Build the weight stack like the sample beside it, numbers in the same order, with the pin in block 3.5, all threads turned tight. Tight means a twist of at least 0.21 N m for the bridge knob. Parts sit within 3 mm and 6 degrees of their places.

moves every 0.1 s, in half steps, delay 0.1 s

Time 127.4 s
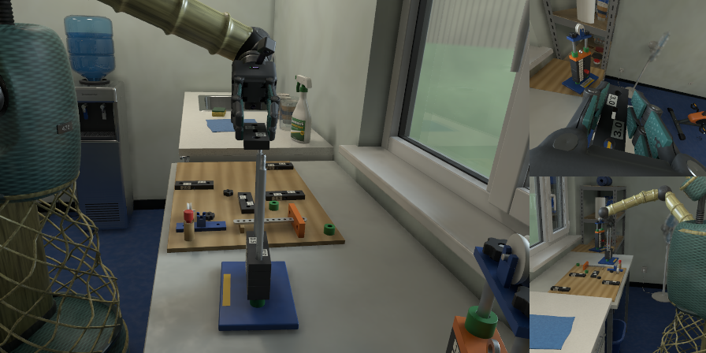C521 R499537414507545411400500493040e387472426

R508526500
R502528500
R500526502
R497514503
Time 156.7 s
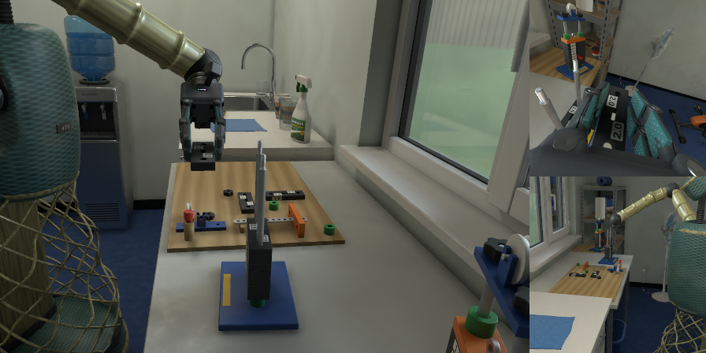C521 R475547416509546412401499489040e373466418

R503488478
hold
hold
hold
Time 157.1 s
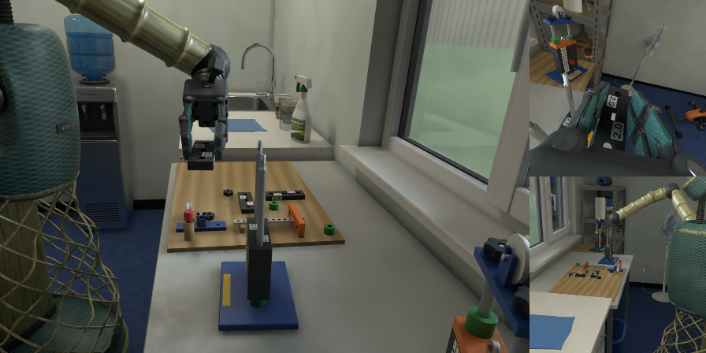C521 R475546413507545411400500493040e373466418

hold
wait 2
R514484503
R532470503500500502500
R551460503
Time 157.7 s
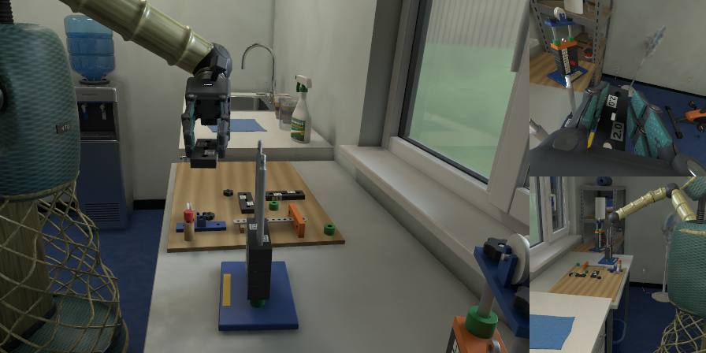C521 R478543413506546411400500493040e375466419

R565458503498498500500
R575466503
R577478503
R563494502
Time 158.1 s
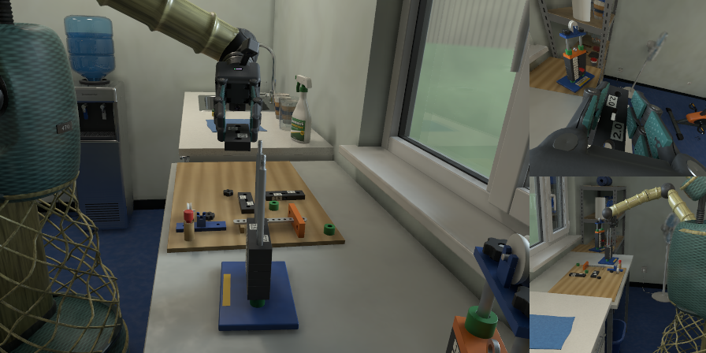C521 R494537413506545411400499493040e384467426

R543506502
R520516501
R508524502500498500500
R501530502
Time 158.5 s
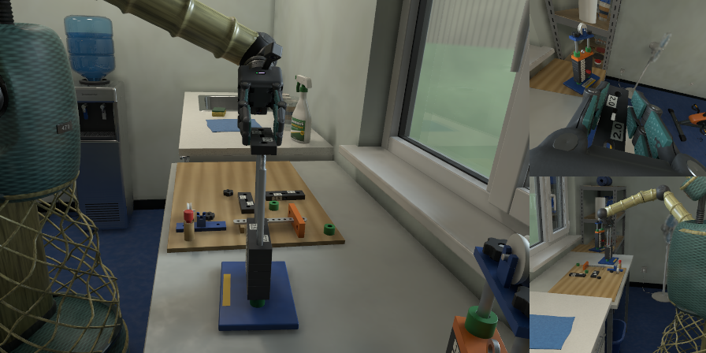C521 R500541413507545411400500492040e389471429

R500526502
R498512501
hold
R498496501
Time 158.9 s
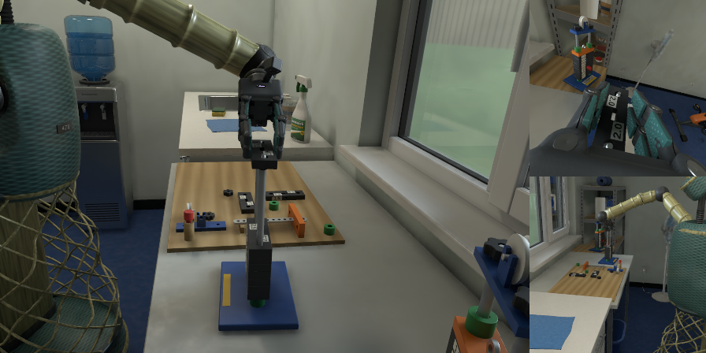C521 R500545413507545411400499492040e390472428

hold
hold
hold
hold
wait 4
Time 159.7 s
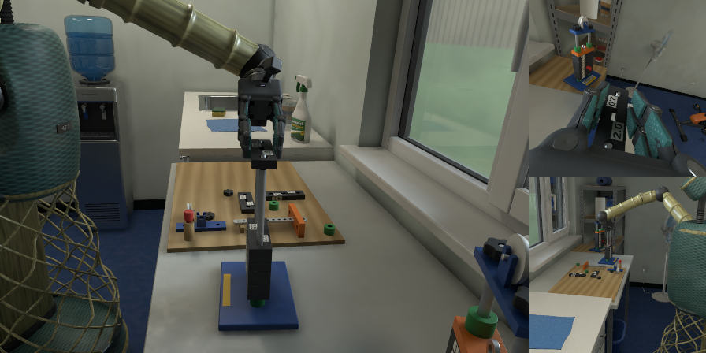C521 R500545413507545411400499492040e390472428

R499494504
hold
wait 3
R499498504498500500500
R499502504
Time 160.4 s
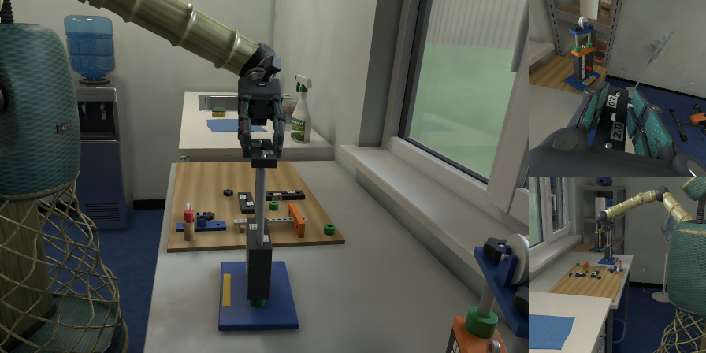C521 R500544413507545411400499492040e390472428

R499508504
R500514502
R500520502
R500532502
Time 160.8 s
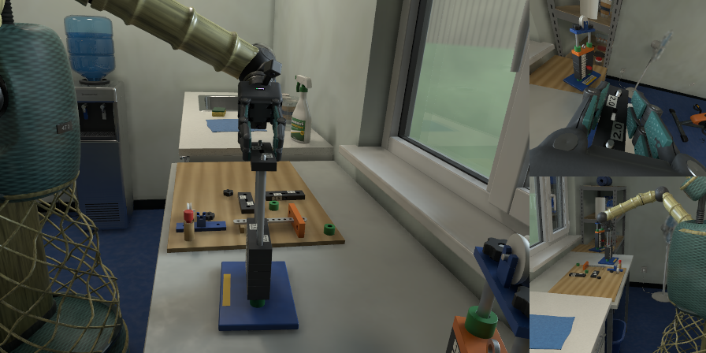C521 R500546414507544411400500492040e391473429

R500552502
R500580500
R501600496
R501618494
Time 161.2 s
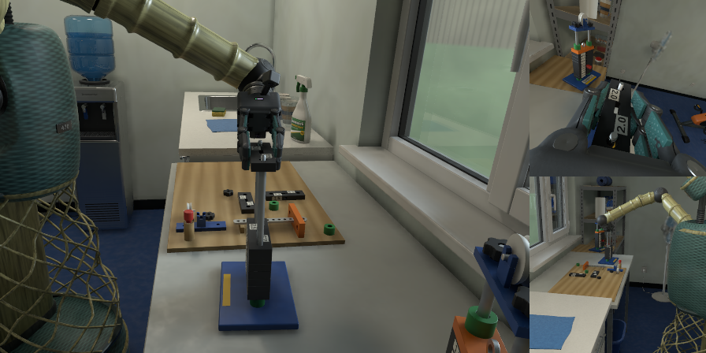C521 R500554414507542409400500492040e395478429

R501614494
R501600496
R500564498
R499524504
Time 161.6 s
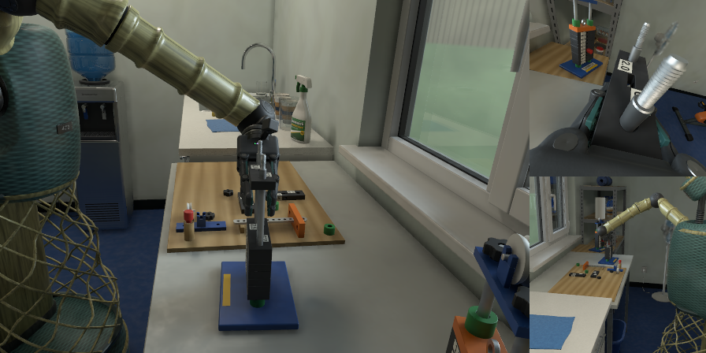C521 R500576413507544410400499492028e400486427

R497492503500500500500
hold
hold
R498492501
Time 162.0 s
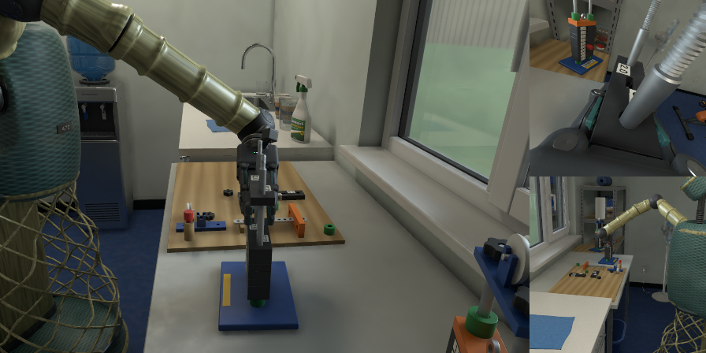C521 R500576413507544410400499492028e400486428

hold
R500498502
R501506506
R500514510
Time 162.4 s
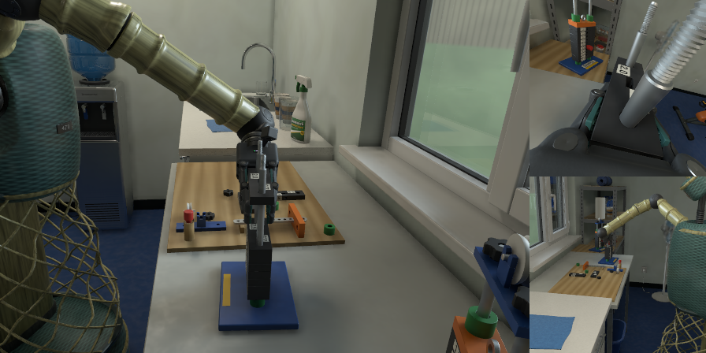C521 R500576414507544410400500492028e401486428

R499520512
R500520510
hold
R500502502
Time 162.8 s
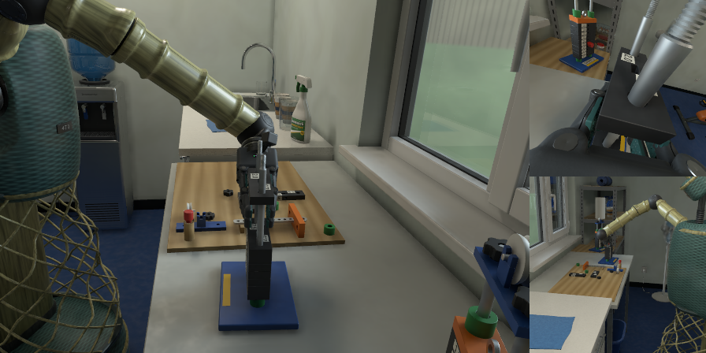C521 R500580416507544410400499492028e402488428

hold
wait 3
R500500500
R500500498
hold
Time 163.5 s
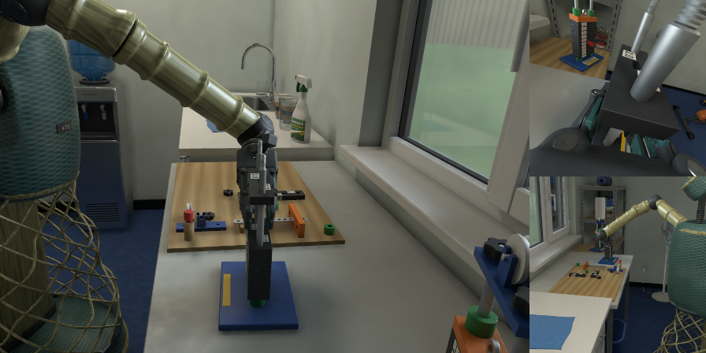C521 R500580416507544410400499492028e402488428

hold
hold
R500500502498500500530
hold
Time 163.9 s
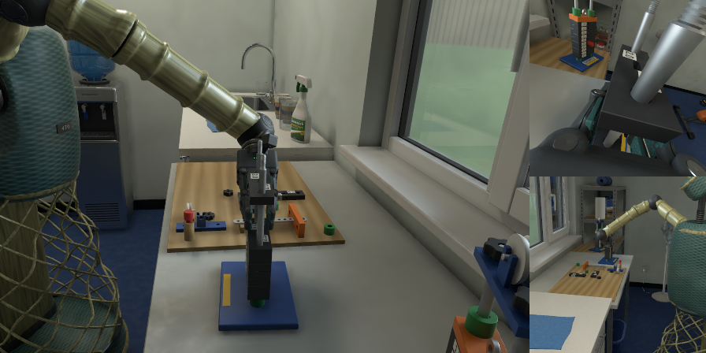C521 R500580415507544410400500492028e402488428

hold
hold
hold
hold
R500494502
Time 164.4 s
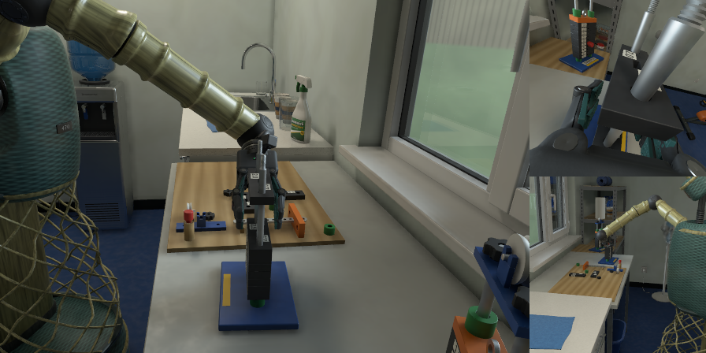C521 R500580416507543410400500492058e402488429

R499478506504500501500
R498462508506500501500
R499450504506502499500
R499446498506502499500
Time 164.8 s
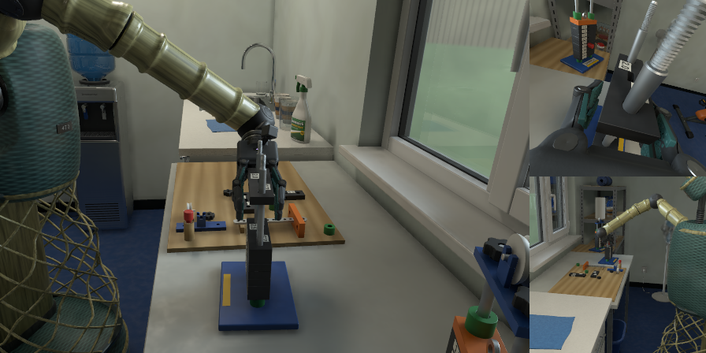C521 R500573416507546412400499492058e400485428

R500446492508502502500
R501448488508500502500
R501456488506500501500
R500462490
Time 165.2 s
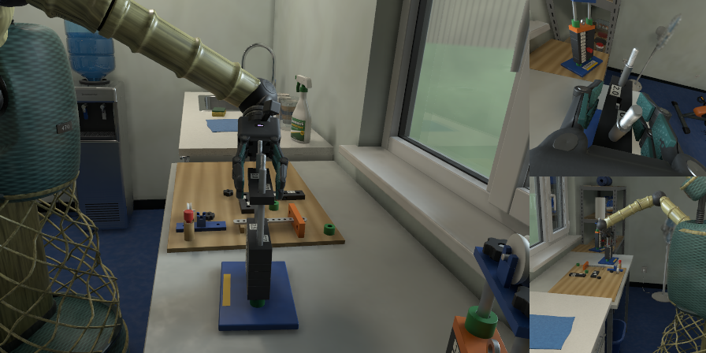C521 R500562414506551414400499493058e395480425

R501480496502502500500
hold
R501500502500500500500
R500498502500500500470
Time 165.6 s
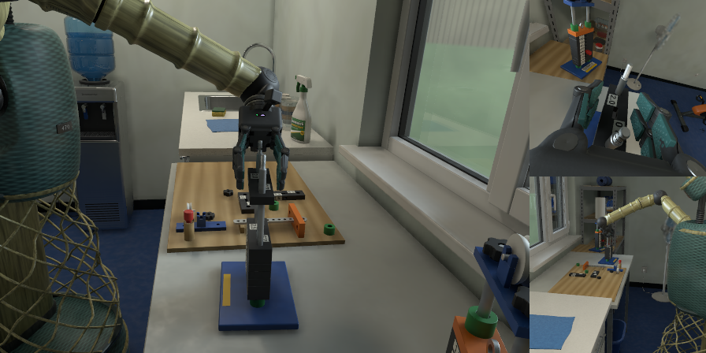C521 R500560413505552415400499493058e394479425

hold
hold
hold
hold
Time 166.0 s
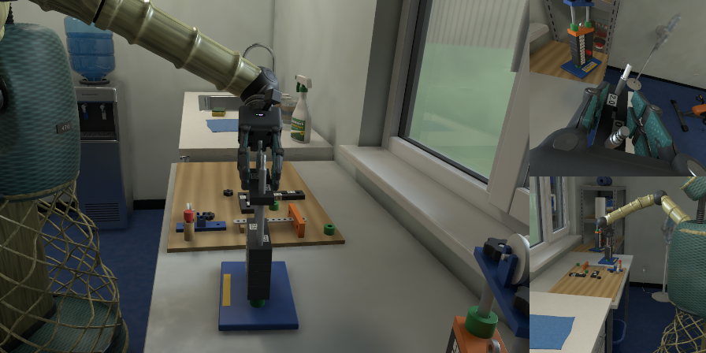C521 R500560413505552415400499494040e394479425

R500498500
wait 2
R500498502496498499500
R500496502492498498500
R500496502490500498500
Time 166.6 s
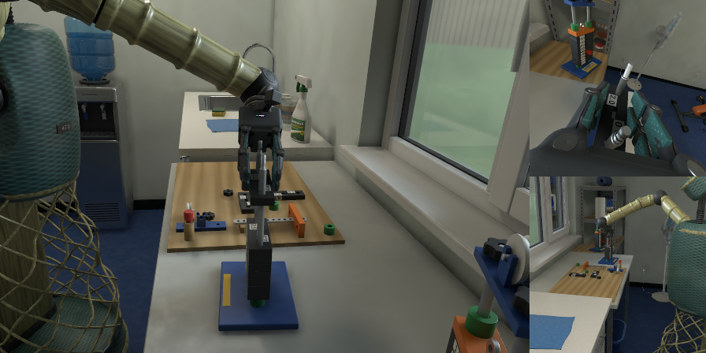C521 R500560414506551414400499493040e394479426

R500496502492500498500
hold
hold
hold
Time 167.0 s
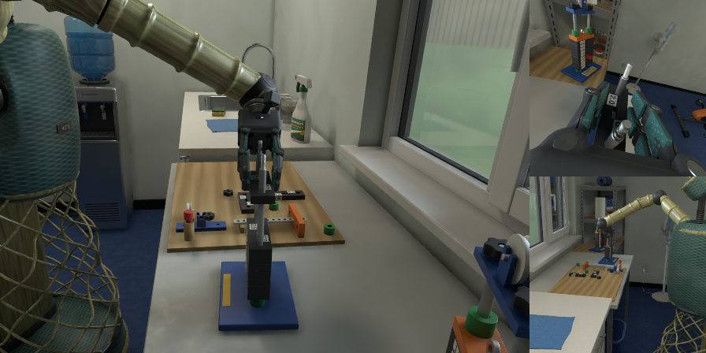C521 R500560414506547412400500493040e395479427

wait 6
R500518502
R500538502
R500554500
R500556500500500498500
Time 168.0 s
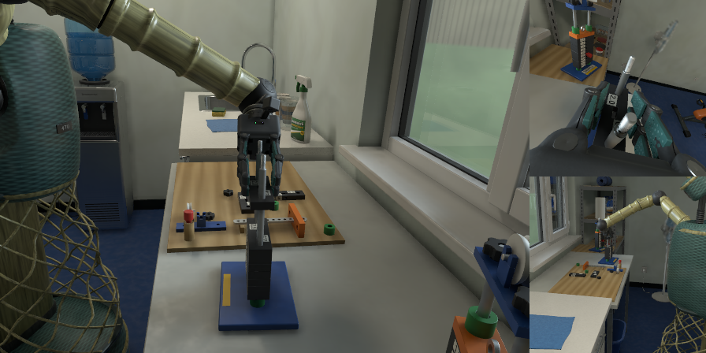C521 R500565414506547412400500493040e397482427

R500556500
R500552500
R500542500
R500532500
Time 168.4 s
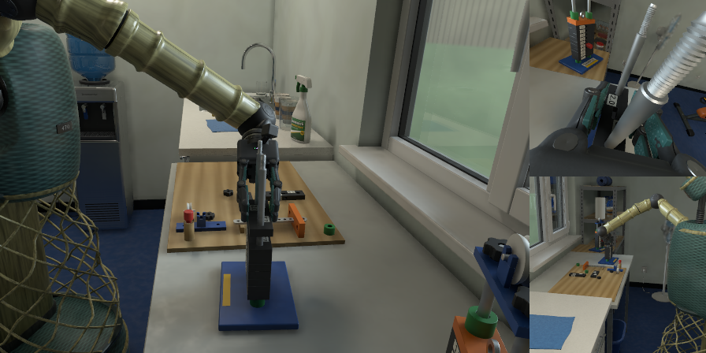C521 R500577414507547412400500493040e400488426

R500516500
hold
hold
R500498502500500500514
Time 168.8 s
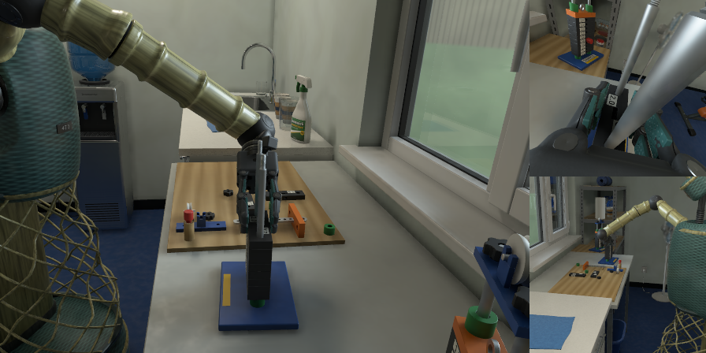C521 R500581414507547412400500493040e401489426

hold
hold
hold
R499498504
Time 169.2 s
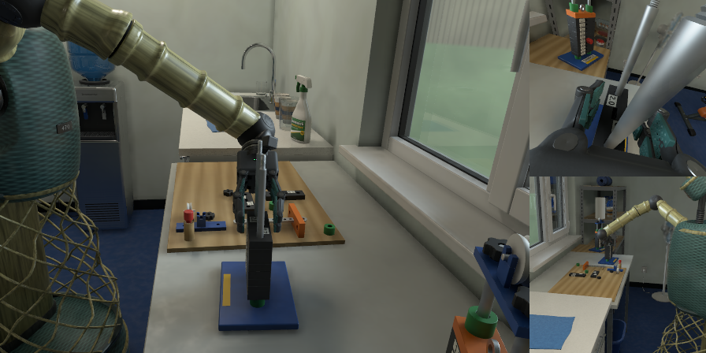C521 R500580414507547412400500493054e401489426

R499492522
R498486545
R496476571
R494470587500496500504
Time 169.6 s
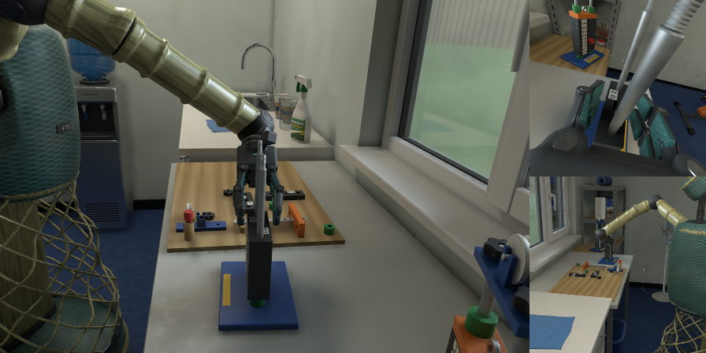C521 R499578422507547412400500492054e402487430

R496474587500488500500
R498484578500482502500
R503490568500474502500
R507494567501466502500
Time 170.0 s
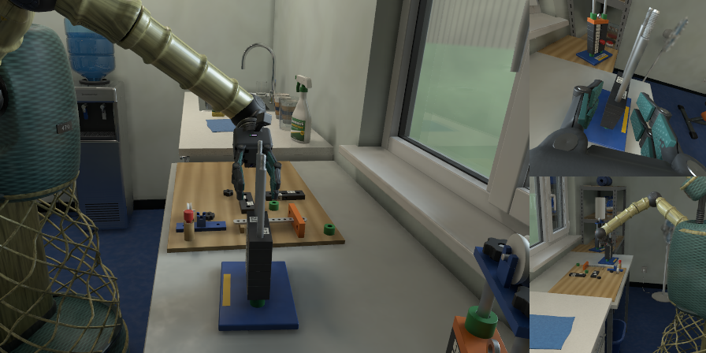C521 R499574440518547414402500479058e402481435

R507496569501464502500
R509498570501464502500
R512502573501464502500
R512506573500462502500
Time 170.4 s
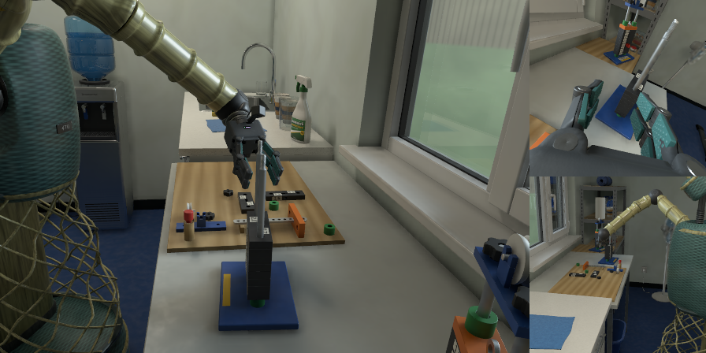C521 R501573455540548422411498454058e401477437

R512508573500462502500
R514510573501462502500
R517512576501464502500
R517516576500464502500
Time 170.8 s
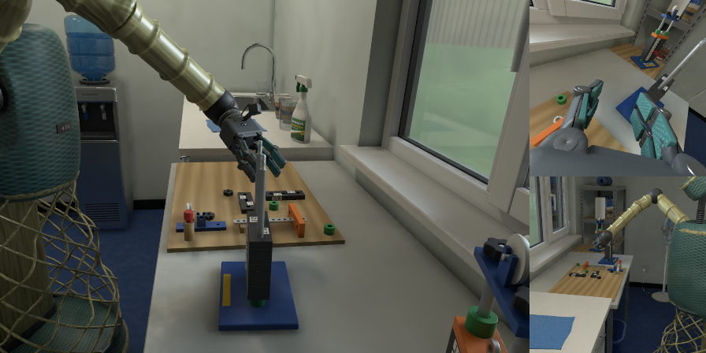C521 R504576471559549436428497431058e401476439

R519520576500462502500
R519522578502462500500
R519524578502462500500
R519526576500462500500
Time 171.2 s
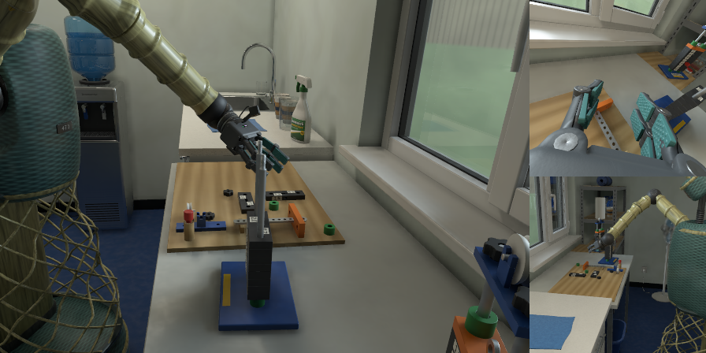C521 R507580488574550454449496414058e403478441

R519528576500462498500
R517528576502462499500
R516532573502462499500
R516532573501462496500e516526502
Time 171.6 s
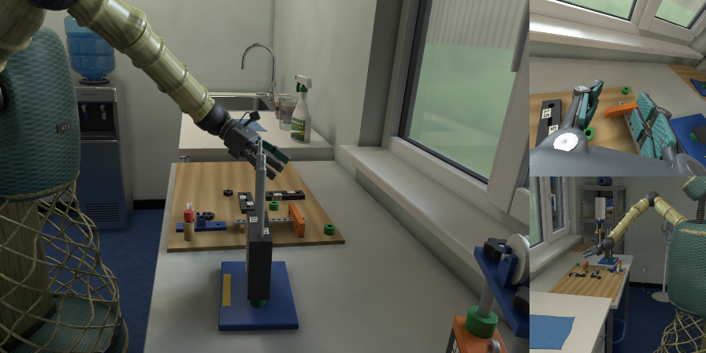C521 R511586504584549477475497403058e407483441

R514534573501462496500
R513534575503462497500
R514532571503464497500
R512532564503466497500
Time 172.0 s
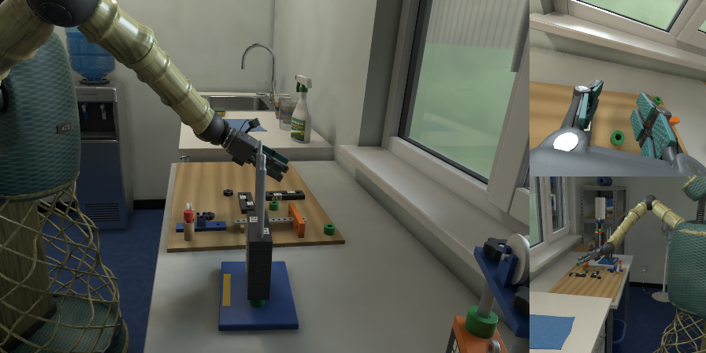C521 R514594520588547501502499400058e411491441

R511526552503472497500
R508518537501480496500
R504510517500490498500
R501504504
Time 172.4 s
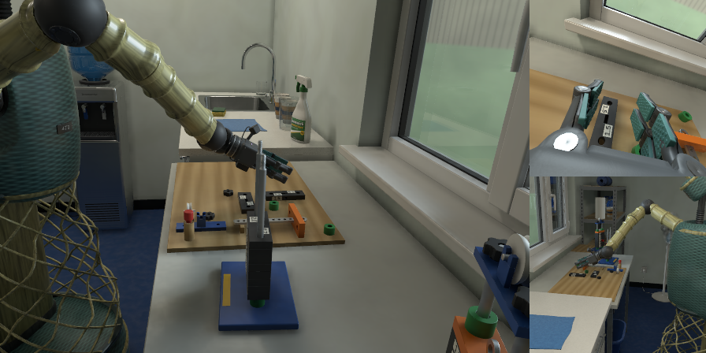C521 R515598529588545514517499401058e414497440

hold
hold
R500500500
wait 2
R505522503
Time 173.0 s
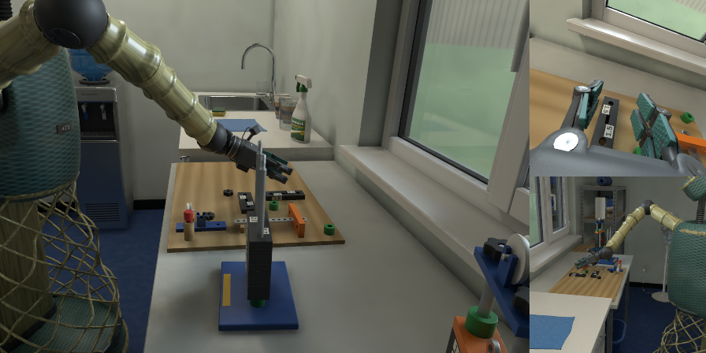C521 R515598529588545515517499401058e414497440

R513544505e519534506
R515552506e522540509
R516546504e519536508
R512542503e516538504
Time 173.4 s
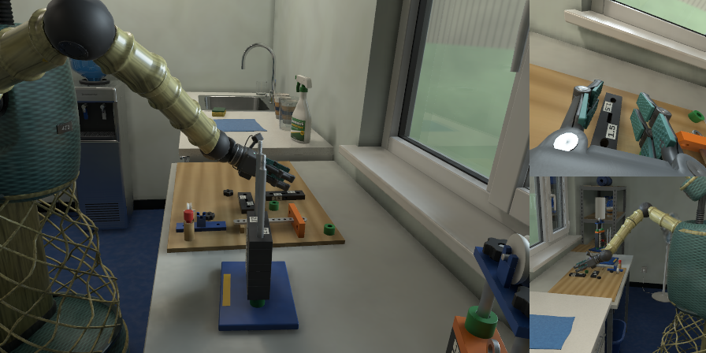C521 R518607530588546515517500401058e418505442

R510536502e512532501
R506520501e507516504
Re502504500
hold
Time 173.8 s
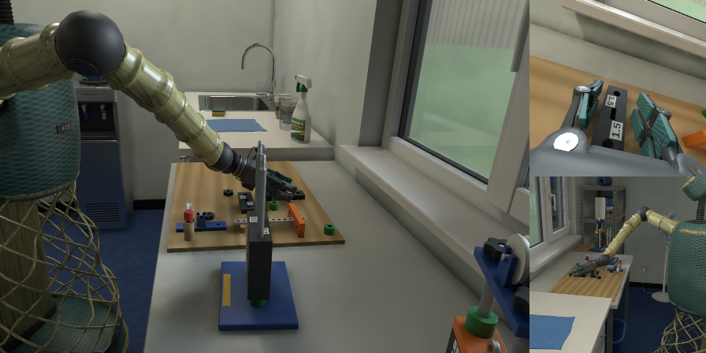C521 R520613530588545515517500401058e420510442

R498498500500500500470
hold
R500500500
hold
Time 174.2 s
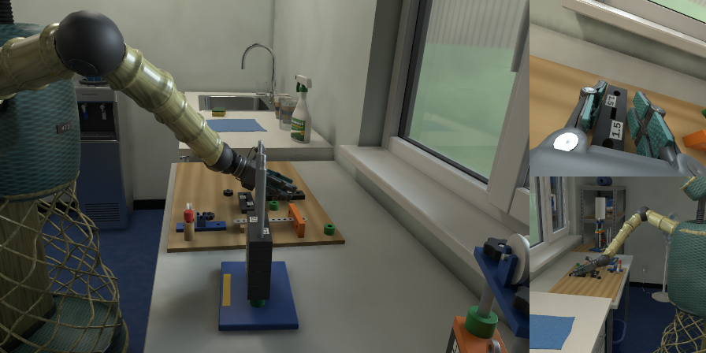C521 R519613530588545515517500401039e420510442

hold
hold
R500476500
R499448498
R494418490500504500500e473432500
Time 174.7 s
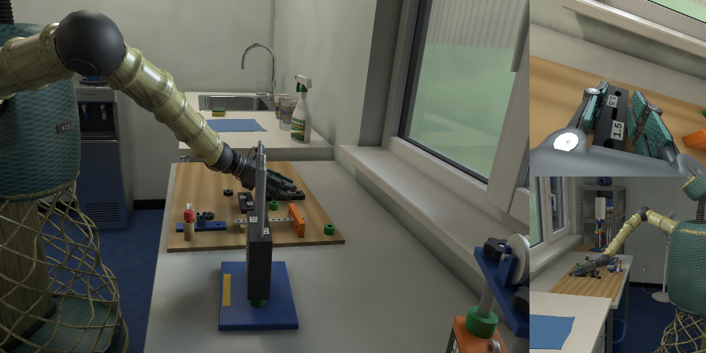C521 R520610530588545515517500401040e419506442

R485404478502510500500e465418500
R475414457502520500500
R467436439502530500500
R462452425502536499500
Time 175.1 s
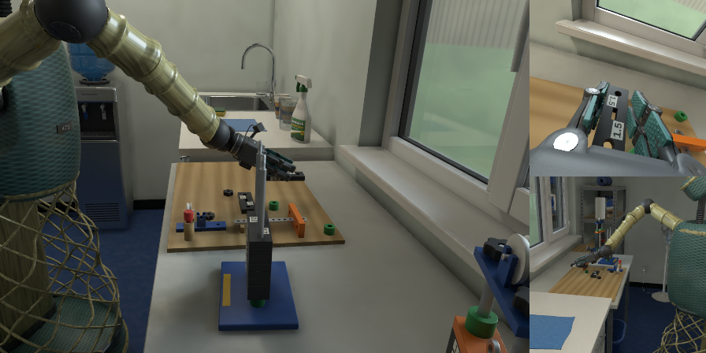C521 R516593523589546506506500400040e411491440

R460456417500538498500e468458487
R457458412500540500500e466456488
R457458412500540500500e466460486
R457460410500540500500e465466484
